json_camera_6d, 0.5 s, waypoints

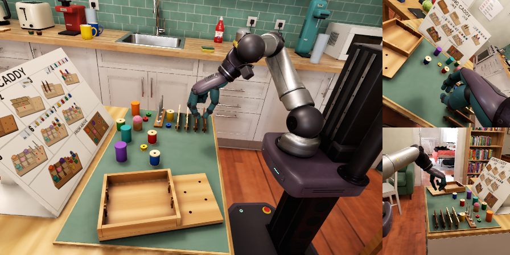R 34 -40 707, -9 85 51, -100 -6 -8, 7, tips 16 37 123, 23 58 124, 6 59 124, -10 40 65, -22 39 58. Base. Camera 1310, 10 -85 -52
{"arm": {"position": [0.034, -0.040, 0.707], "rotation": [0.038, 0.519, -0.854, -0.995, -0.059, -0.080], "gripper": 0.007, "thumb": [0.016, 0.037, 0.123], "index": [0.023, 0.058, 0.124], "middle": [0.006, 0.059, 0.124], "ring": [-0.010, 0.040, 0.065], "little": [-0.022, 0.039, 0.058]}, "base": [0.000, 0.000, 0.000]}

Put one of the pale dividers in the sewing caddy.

{"arm": {"position": [-0.042, -0.132, 0.883], "rotation": [0.000, 0.522, -0.853, -0.996, -0.079, -0.049], "gripper": 0.015, "thumb": [0.015, 0.032, 0.125], "index": [0.024, 0.062, 0.125], "middle": [0.006, 0.062, 0.125], "ring": [-0.010, 0.040, 0.066], "little": [-0.021, 0.039, 0.060]}, "base": [0.000, 0.000, 0.000]}
